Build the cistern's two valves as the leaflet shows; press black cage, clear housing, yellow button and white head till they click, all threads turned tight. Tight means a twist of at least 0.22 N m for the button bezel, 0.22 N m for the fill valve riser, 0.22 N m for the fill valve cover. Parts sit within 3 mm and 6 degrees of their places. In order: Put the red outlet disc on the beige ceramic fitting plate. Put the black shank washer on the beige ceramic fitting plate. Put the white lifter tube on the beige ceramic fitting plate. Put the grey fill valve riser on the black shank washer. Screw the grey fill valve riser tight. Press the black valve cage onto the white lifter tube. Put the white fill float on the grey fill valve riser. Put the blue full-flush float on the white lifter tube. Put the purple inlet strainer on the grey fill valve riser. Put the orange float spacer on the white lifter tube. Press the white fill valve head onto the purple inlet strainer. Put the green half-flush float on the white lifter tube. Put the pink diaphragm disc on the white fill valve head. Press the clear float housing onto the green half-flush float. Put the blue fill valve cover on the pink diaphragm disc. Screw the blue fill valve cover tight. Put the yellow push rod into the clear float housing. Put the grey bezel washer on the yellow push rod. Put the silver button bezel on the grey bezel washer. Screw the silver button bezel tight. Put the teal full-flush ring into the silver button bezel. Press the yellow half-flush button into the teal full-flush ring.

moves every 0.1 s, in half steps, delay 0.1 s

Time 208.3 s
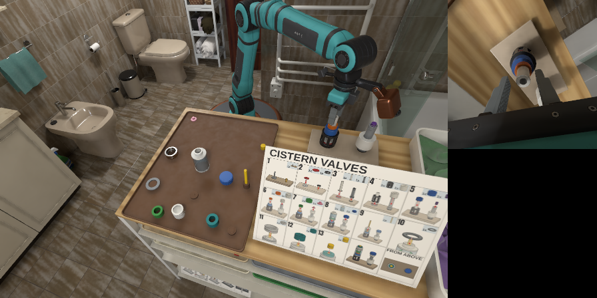C548 R579642405500600500567500574042

R409422462500500500514
R391434453
R381446450
R376456449
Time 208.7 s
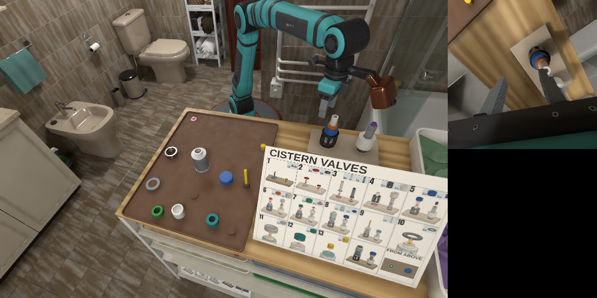C548 R564629399500600500567500574056

R373464447
R371472446
R370480445
R370486445
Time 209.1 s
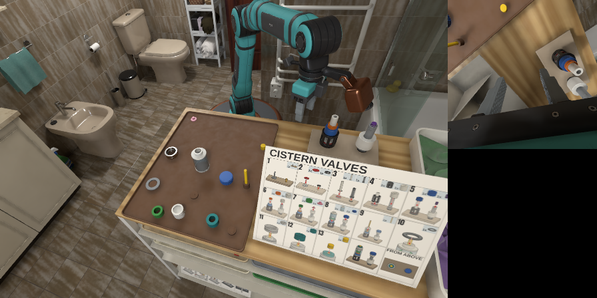C548 R543623389500600500567499575056

R371492444
R372498445
R371502446
R371508446
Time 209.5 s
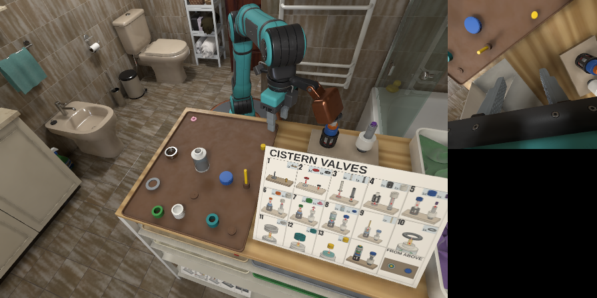C548 R522622379500600501567499575056

R371512446
R372518445
R374524446
R376530447
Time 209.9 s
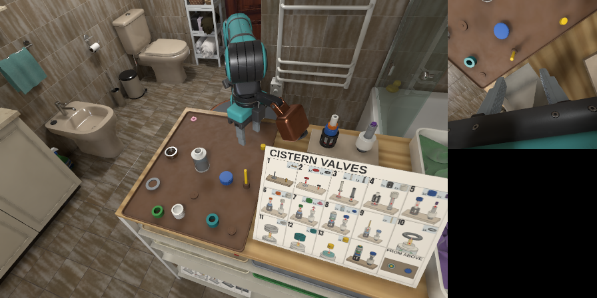C548 R500625369500600500567499575056

R377536448
R381544450
R383550451
R386558453
